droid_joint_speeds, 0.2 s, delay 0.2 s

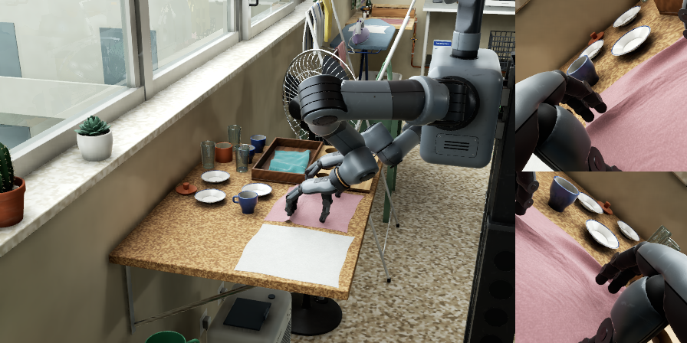R joints 9 47 -68 134 -22 -77 78, 397 -61 25, 20 4 -98, 98 7 20, 71, tips 17 3 124, 27 90 125, 6 90 125, -16 90 121. L joints 88 57 -114 137 -165 74 -58, 408 106 25, 20 -4 -98, -98 4 -20, 69, tips 15 -4 124, 28 -90 125, 6 -90 124, -16 -90 121. Torso joints 737. Base. Camera 92 1618 794, 27 -88 -39, -96 -29 0

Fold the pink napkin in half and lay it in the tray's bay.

[-0.07, 0.02, -0.04, 0.05, -0.09, -0.01, 0.02, 0.19, 0.000, 0.000, 0.000, 0.000, 0.000, 0.000, 0.000, 0.000, 0.000, 0.000, 0.000, 0.000, 0.06, -0.08, -0.07, 0.01, 0.00, 0.04, 0.10, 0.18, 0.000, 0.000, 0.000, 0.000, 0.000, 0.000, 0.000, 0.000, 0.000, 0.000, 0.000, 0.000, 0.000, 0.000, 0.000, 0.00]
